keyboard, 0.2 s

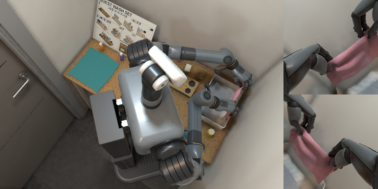R 482 1212 380, 44 89 -10, 87 -45 -18, 1, tips 12 38 124, 24 55 126, 6 57 127, -13 48 121. L 568 1214 516, 34 89 -29, -68 45 58, 1, tips 18 -40 123, 24 -58 125, 6 -57 126, -13 -50 121. Base. Camera 1408, 0 93 36, 100 0 0

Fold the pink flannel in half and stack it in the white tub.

R> d13 f7 s7 k1 e1 l5 x1 L> d12 f7 s8 k3 l4 x1
